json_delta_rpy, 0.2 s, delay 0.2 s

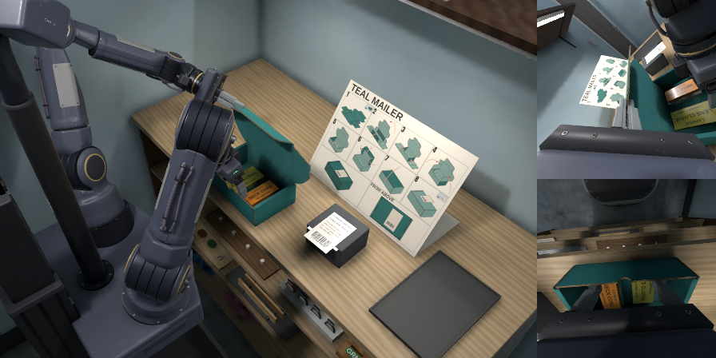R 392 0 70, 23 0 -97, 0 100 0, 90. L 491 88 237, 41 -86 -30, -59 0 -80, 2. Base. Camera -127 -811 1043, 44 55 -71, 78 -63 -1

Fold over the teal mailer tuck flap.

{"left": {"position": {"x": -1.7, "y": 0.1, "z": -9.6}, "rotation": {"roll": 0.3, "pitch": -15.5, "yaw": -0.1}, "grip": 0.00}}
